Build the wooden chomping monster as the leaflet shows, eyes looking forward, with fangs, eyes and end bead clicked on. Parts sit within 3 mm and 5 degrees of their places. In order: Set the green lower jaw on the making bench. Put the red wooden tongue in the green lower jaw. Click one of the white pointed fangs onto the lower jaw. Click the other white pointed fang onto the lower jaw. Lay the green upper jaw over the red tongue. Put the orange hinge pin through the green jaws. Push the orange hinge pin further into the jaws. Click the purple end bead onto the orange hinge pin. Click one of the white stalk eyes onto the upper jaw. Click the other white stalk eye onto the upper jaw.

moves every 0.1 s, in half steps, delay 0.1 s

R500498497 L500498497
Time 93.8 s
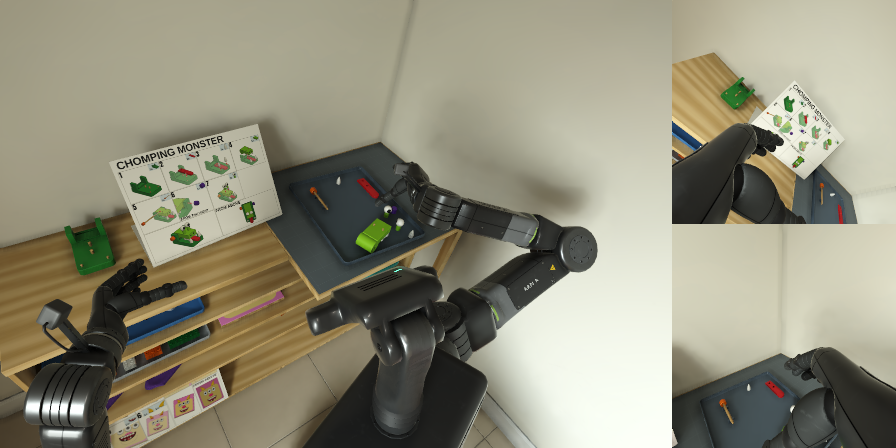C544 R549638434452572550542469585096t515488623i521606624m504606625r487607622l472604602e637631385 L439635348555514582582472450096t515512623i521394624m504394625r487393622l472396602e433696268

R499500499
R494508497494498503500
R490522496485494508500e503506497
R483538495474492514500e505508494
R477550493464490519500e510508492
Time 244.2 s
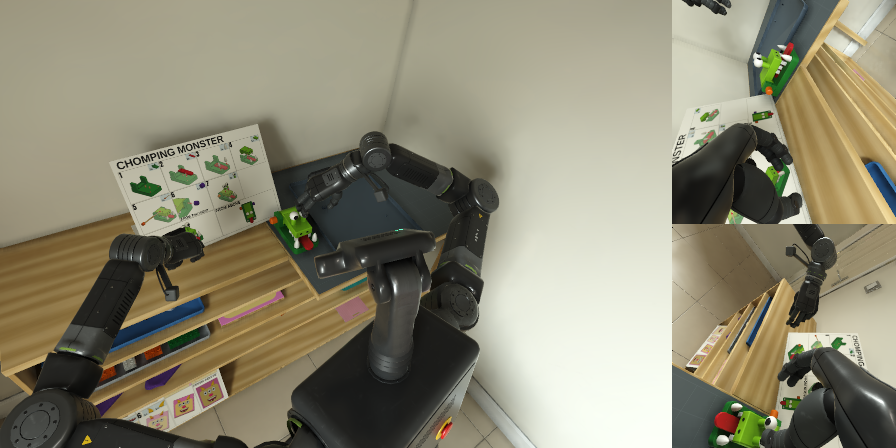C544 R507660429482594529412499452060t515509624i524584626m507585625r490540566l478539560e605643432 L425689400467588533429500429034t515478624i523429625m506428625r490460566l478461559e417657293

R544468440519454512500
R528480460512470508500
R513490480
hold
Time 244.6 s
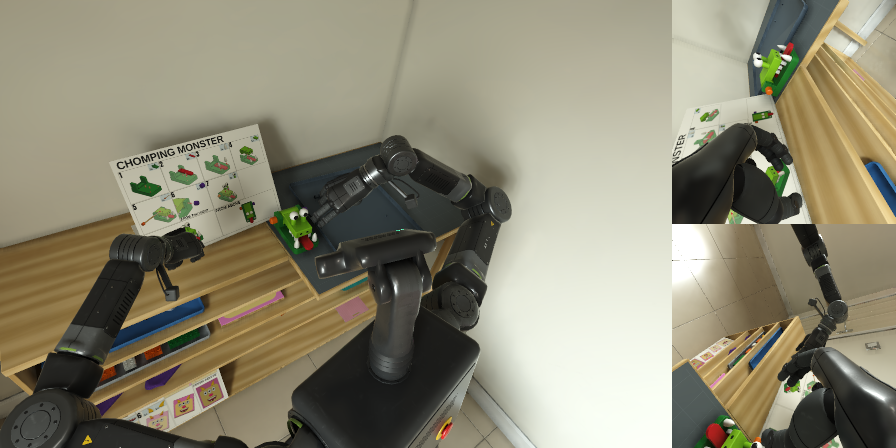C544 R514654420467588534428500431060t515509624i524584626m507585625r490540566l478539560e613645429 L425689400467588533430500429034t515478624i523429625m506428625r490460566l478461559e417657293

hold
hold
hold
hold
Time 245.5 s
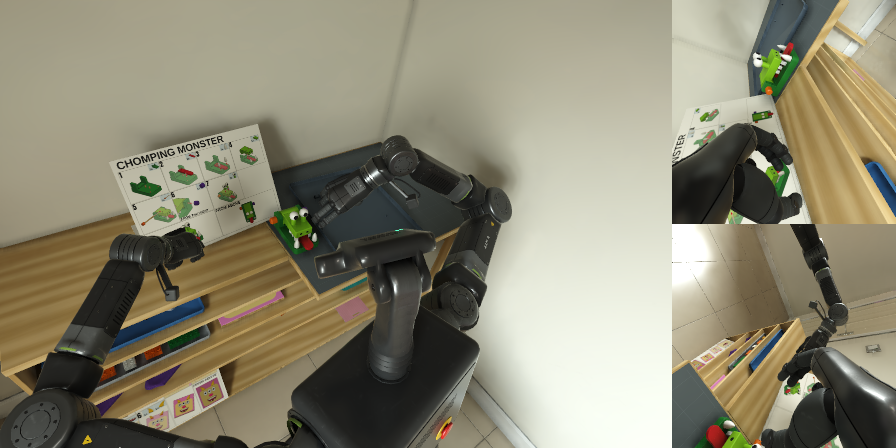C544 R515654419467588533429500430060t515509624i524584626m507585625r490540566l478539560e614645429 L425689401467588533429500429034t515478624i523429625m506428625r490460566l478461559e417657293

done
